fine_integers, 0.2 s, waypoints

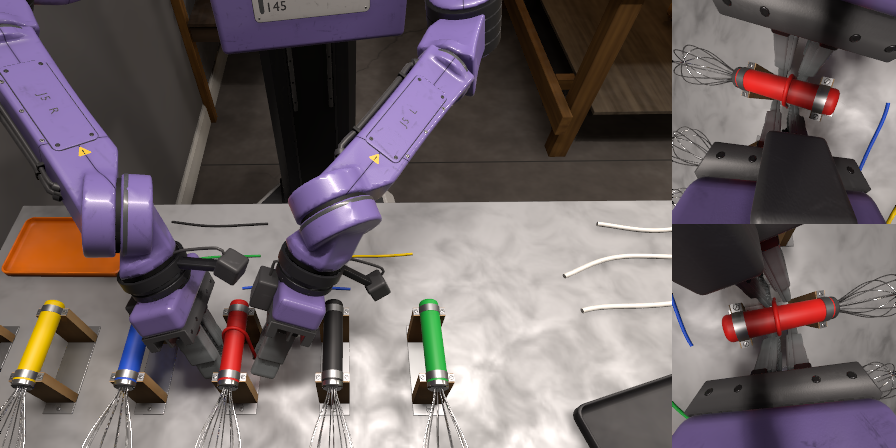R 681 -187 43, 38 23 -90, 92 -14 35, 13. L 689 -128 40, 36 -47 -81, -90 5 -43, 13. Camera 903 -62 579, -59 6 -80, 15 99 -3
68124,-18708,4338,22086,19994,6810,1275,68932,-12777,4039,19214,-22474,9603,1276

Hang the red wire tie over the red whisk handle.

67986,-19654,5221,21895,19815,6426,1275,69080,-11866,4839,19634,-22828,9241,1276
